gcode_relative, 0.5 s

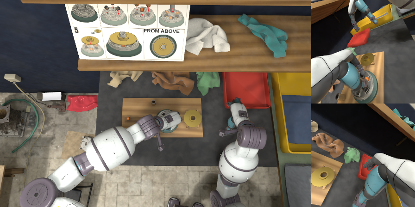R 639 11 169, 0 0 -100, 100 0 0, 119, tips 21 -14 152, 30 130 154, 6 130 155. L 566 278 90, 0 0 -100, -71 71 0, 6, tips 21 -40 153, 24 -77 155, 8 -54 93. Base. Camera 369 321 1209, 25 5 -97, 19 -98 0

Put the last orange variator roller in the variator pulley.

T2 G91 G1 X0.1 Y75.5 Z8.9 A0.1 B-0.1 C-9.2 S12.6
T2 M100 (thumb) -0.1 2.3 0.0
T2 M100 (index) -0.6 -3.0 0.0
